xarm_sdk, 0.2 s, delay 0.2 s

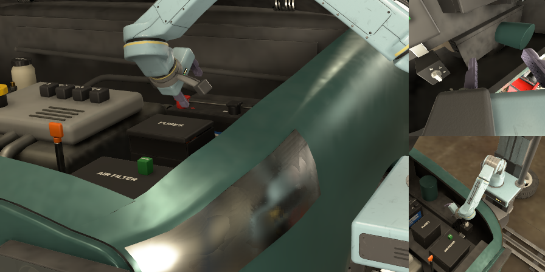R 616 8 308, -1 -63 -78, 1 -78 63, 72. Base. Camera -132 1188 724, 48 -81 -34, -87 -49 -6
arm.set_servo_cartesian([616.4, 7.9, 307.9, 141.1, 0.6, 0.0])
arm.set_gripper_position(850)
base.move(0.0, 0.0, 0.0)

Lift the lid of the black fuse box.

arm.set_servo_cartesian([652.7, -3.6, 242.7, 131.3, 0.5, 0.2])
base.move(0.0, 0.1, 0.0)
